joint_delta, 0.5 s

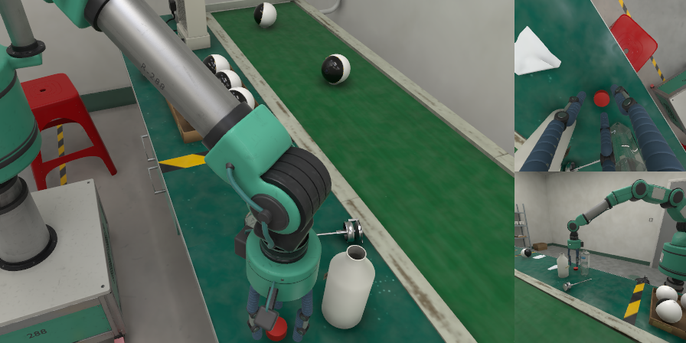R joints -36 51 23 50 0 55 -150, 790 547 49, 0 0 -100, 10 -100 0, 59. Torso joints 100. Camera 1111 380 689, -70 28 -66, 36 93 1

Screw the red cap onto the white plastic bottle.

R498517508497500477502496
